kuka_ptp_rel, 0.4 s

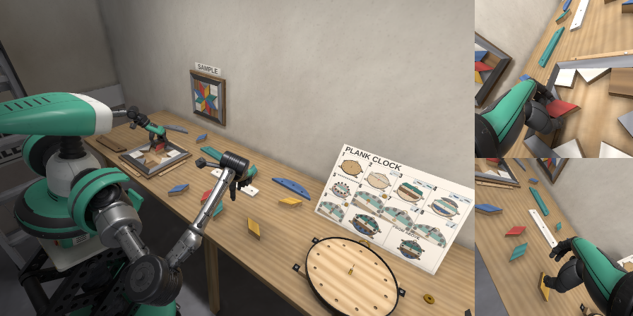R joints 116 106 -75 114 110 -82 -18, 395 -426 181, -1 0 -100, 87 49 -1, 40, tips 15 19 124, 24 74 126, 6 74 125, -10 41 66, -21 39 60. L joints 96 72 -82 112 93 -55 -6, 525 216 41, 1 -1 -100, -71 71 -1, 21, tips 14 -22 124, 15 -71 125, 6 -45 62, -10 -43 56, -22 -42 51. Torso joints 171. Base. Camera -97 -832 764, 64 52 -57, 64 -77 2

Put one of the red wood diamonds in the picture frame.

R: GRIP(39.2)
L: PTP_REL {A1 -0.13, A2 0.00, A3 -0.04, A4 -0.01, A5 -0.09, A6 0.14, A7 -0.03}
L: GRIP(23.8)
L: SET_thumb({thumb_x -0.8, thumb_y 11.8, thumb_z 1.8})
L: SET_index({index_x -1.1, index_y -10.5, index_z 1.6})
